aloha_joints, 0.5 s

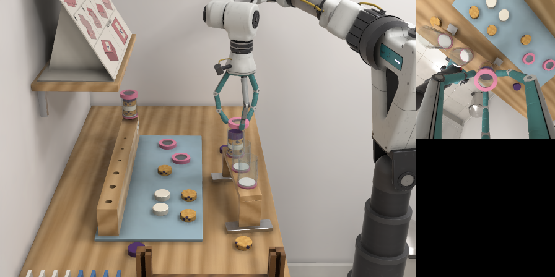R joints 115 63 -111 123 -81 85 -36, 373 -217 207, 0 0 -100, 6 -100 0, 53, tips 0 -33 199, 29 17 199, -29 17 199. Torso joints 413. Base. Camera 685 1235 868, -14 -89 -43, -99 15 1
[2.004, 1.101, -1.929, 2.155, -1.407, 1.488, -0.620, 0.31, 0.000, -0.033, 0.199, 0.029, 0.017, 0.199, -0.029, 0.017, 0.199, 0.413, 0.000, 0.000, 0.000]

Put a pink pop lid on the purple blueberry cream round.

[1.996, 1.093, -1.930, 2.142, -1.413, 1.481, -0.625, 0.22, 0.000, -0.025, 0.198, 0.019, 0.010, 0.197, -0.020, 0.010, 0.197, 0.413, 0.000, 0.000, 0.000]
